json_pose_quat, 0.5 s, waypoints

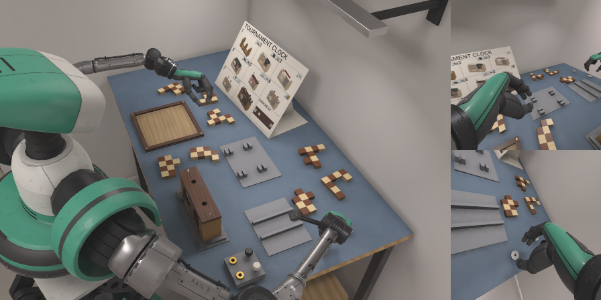R 554 -372 71, 0 0 -100, 90 43 0, 40, tips 15 19 125, 23 74 126, 6 74 125, -10 41 66, -22 39 59. L 597 218 207, -6 -63 -78, -88 40 -25, 14, tips 15 -32 124, 24 -61 126, 7 -61 125, -10 -40 66, -22 -39 59. Base. Camera -117 -688 1096, 48 53 -70, 74 -67 0
{"right": {"position": [0.554, -0.372, 0.071], "rotation": [0.001, -0.536, -0.844, 0.001], "gripper": 0.040, "thumb": [0.015, 0.019, 0.125], "index": [0.023, 0.074, 0.126], "middle": [0.006, 0.074, 0.125], "ring": [-0.010, 0.041, 0.066], "little": [-0.022, 0.039, 0.059]}, "left": {"position": [0.597, 0.218, 0.207], "rotation": [0.195, 0.476, -0.814, 0.270], "gripper": 0.014, "thumb": [0.015, -0.032, 0.124], "index": [0.024, -0.061, 0.126], "middle": [0.007, -0.061, 0.125], "ring": [-0.010, -0.040, 0.066], "little": [-0.022, -0.039, 0.059]}, "base": [0.000, 0.000, 0.000]}

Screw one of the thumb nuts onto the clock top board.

{"right": {"position": [0.557, -0.378, 0.069], "rotation": [0.002, -0.532, -0.847, 0.001], "index": [0.023, 0.074, 0.125], "ring": [-0.010, 0.040, 0.066], "little": [-0.021, 0.039, 0.060]}, "left": {"position": [0.597, 0.219, 0.207], "ring": [-0.010, -0.040, 0.065], "little": [-0.021, -0.039, 0.059]}}
